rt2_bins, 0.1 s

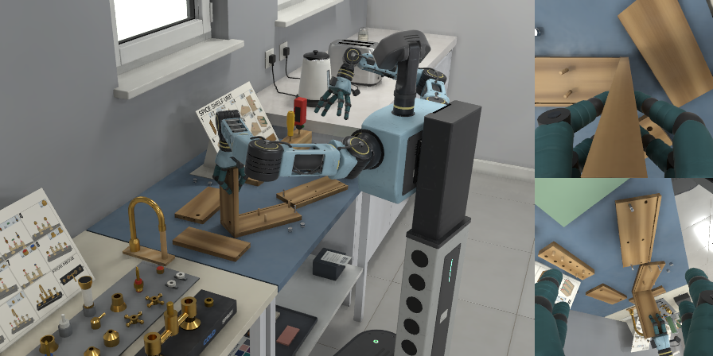R 463 -222 1074, -3 56 -83, -95 25 19, 112, tips 19 -66 131, 19 66 131, -19 66 132, -19 -66 132. L 439 340 984, 1 -1 -100, 36 93 -1, 9, tips 19 11 130, 19 -14 130, -19 -13 130, -19 12 130. Base. Camera -828 1604 1869, 60 -68 -43, -75 -66 0

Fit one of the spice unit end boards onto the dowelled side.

0 129 128 128 128 128 128 0 128 128 128 128 128 128 128 128 128 128 128 128 129 128 128 128 128 128 255 128 128 128 128 128 128 128 128 128 128 128 128 128 128 128
